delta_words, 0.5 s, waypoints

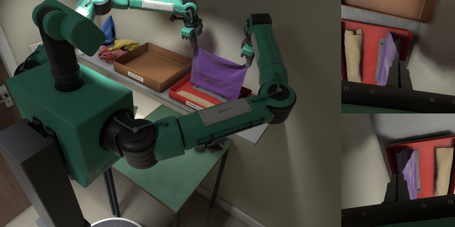R 361 564 995, 10 96 26, -60 27 -76, 2. L 134 570 1162, 21 96 18, 56 -27 78, 2. Base. Camera 1960, 2 66 75, 100 -3 0

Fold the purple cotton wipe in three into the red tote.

R left 21 down 30 near 28 tipnear 3 tipleft 3 close 2 L left 20 down 31 near 26 tipnear 4 tipleft 3 close 2 B500500500
